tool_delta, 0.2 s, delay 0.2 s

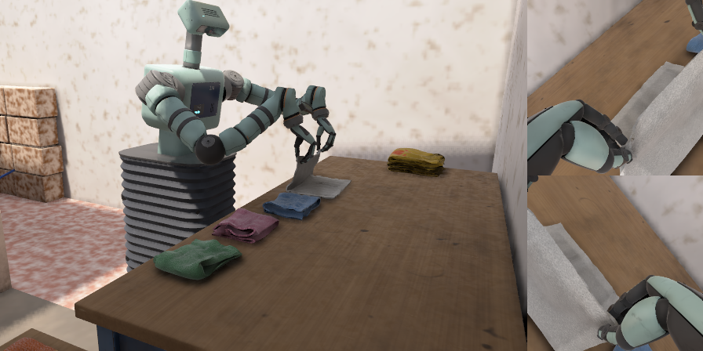R 128 292 1359, -19 98 9, 94 21 -28, 2, tips 13 29 105, 17 44 105, 3 43 105. L 217 292 1555, -29 96 -5, -80 -21 56, 3, tips 13 -30 105, 18 -47 105, 3 -44 106. Base. Camera 1214, 0 25 97, 100 -1 0

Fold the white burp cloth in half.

R495543519509501501498t500502500i500499500m500500500 L489458517490497498497t500497499i500501500m500502499 B500500500
